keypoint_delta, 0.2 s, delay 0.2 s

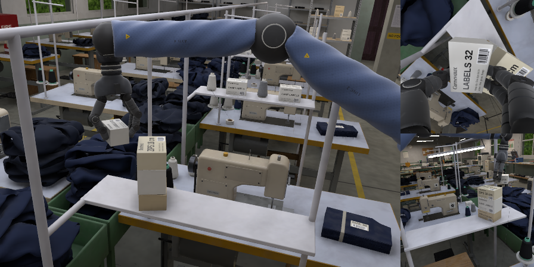R -237 416 990, 9 99 -14, 85 0 52, 53, tips 0 -38 176, 15 38 178, -15 38 178. Camera 670, 2 38 92, 100 -5 0

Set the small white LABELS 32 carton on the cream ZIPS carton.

R543484493492499519482500471t500520495i500484497m500485497
